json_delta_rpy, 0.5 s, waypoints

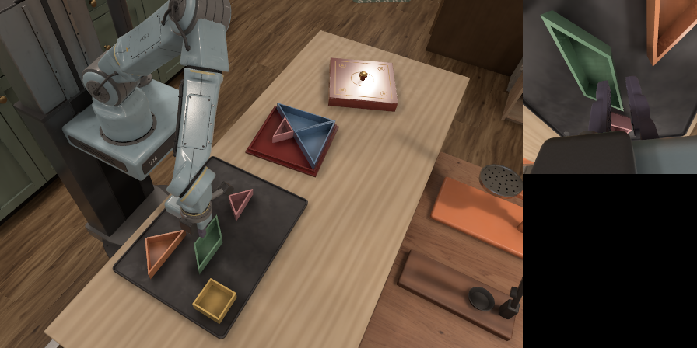R 465 -196 65, -1 -1 -100, -100 1 1, 17. Base. Camera 818 -542 881, -30 55 -78, 87 50 1

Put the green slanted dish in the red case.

{"arm": {"position": {"x": -1.9, "y": 1.4, "z": -28.5}, "rotation": {"roll": 0.9, "pitch": -0.5, "yaw": -0.4}}}
